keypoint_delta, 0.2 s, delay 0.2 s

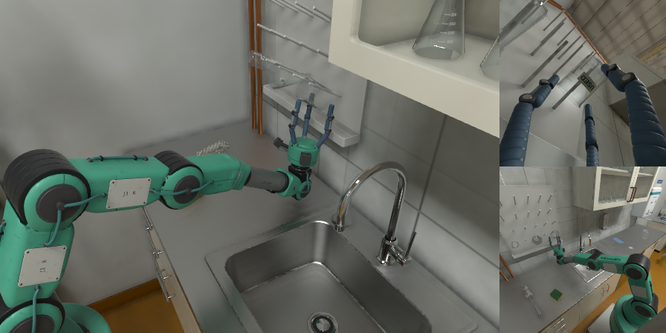R 178 481 1063, 15 -99 8, -88 -17 -45, 97. Camera 844, -2 55 83, 100 3 0

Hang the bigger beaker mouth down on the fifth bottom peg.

R498500499505502503497500499
